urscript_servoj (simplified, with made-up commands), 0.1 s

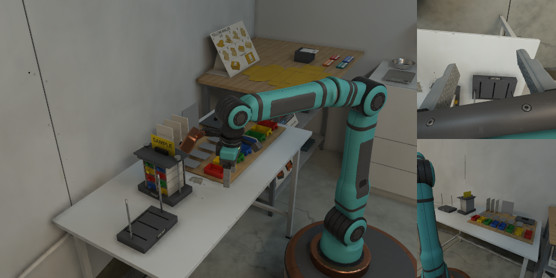R joints -39 -3 91 -1 90 43, 506 358 328, 4 0 -100, 6 100 1, 76. Base. Camera 350 1400 1045, 18 -86 -48, -98 -20 -2
servoj([-0.6858, -0.0495, 1.5797, -0.0215, 1.5775, 0.7447])
rq_move(79)
set_base([0.000, 0.000, 0.0000])

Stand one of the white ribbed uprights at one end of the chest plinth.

servoj([-0.5704, -0.0602, 1.6067, -0.0412, 1.5459, 0.6652])
rq_move(151)
